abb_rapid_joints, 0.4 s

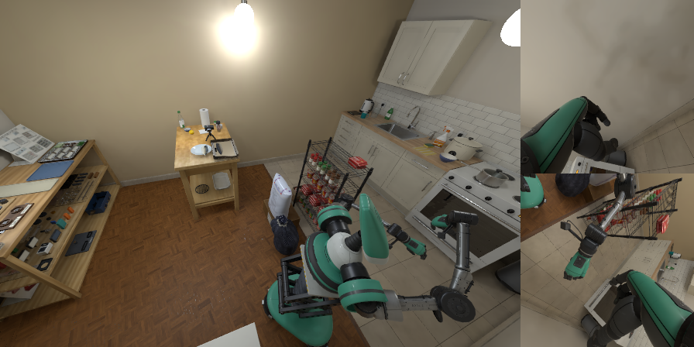R joints 124 10 -59 73 84 -98 -56, 534 33 1240, 70 -22 -68, -16 88 -44, 72, tips 15 -12 123, 15 105 124, 6 43 74, -10 40 66, -21 40 59. L joints 75 51 -64 119 39 -47 9, 587 64 956, 62 0 -79, -46 81 -36, 14, tips 16 -26 125, 15 -67 126, 7 -44 75, -10 -40 66, -22 -39 59. Torso joints 184. Base. Camera -423 -457 1978, 2 77 -63, 100 1 5
T_ROB_R: MoveAbsJ [123.7,10.2,-59.0,73.5,84.5,-97.7,-55.9], vmax, fine, tool0;
T_ROB_R: g_MoveTo 71.5;
T_ROB_R: Set_thumb [15.1,-12.1,123.0];
T_ROB_R: Set_index [15.0,105.5,123.7];
T_ROB_R: Set_middle [6.1,43.4,74.1];
T_ROB_R: Set_ring [-10.1,39.9,66.3];
T_ROB_R: Set_little [-21.2,39.6,59.3];
T_ROB_L: MoveAbsJ [75.2,50.8,-63.9,118.6,38.9,-46.9,9.5], vmax, fine, tool0;
T_ROB_L: g_MoveTo 14.2;
T_ROB_L: Set_thumb [15.6,-26.3,124.5];
T_ROB_L: Set_index [14.8,-67.2,125.6];
T_ROB_L: Set_middle [6.6,-43.8,74.6];
T_ROB_L: Set_ring [-9.5,-40.4,65.5];
T_ROB_L: Set_little [-21.6,-39.2,59.0];
Set_torso [183.7];
Set_base [0.0,0.0,0.0];

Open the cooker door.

T_ROB_R: MoveAbsJ [123.6,10.2,-59.0,73.4,84.4,-97.7,-56.0], vmax, fine, tool0;
T_ROB_L: MoveAbsJ [75.2,50.7,-63.9,118.5,38.9,-46.8,9.4], vmax, fine, tool0;
T_ROB_L: g_MoveTo 13.9;
T_ROB_L: Set_thumb [15.4,-26.1,124.4];
T_ROB_L: Set_index [14.7,-67.0,125.6];
T_ROB_L: Set_middle [6.5,-43.9,74.8];
T_ROB_L: Set_ring [-9.5,-40.4,65.6];
T_ROB_L: Set_little [-21.5,-39.3,59.1];
Set_base [36.8,13.7,0.4];
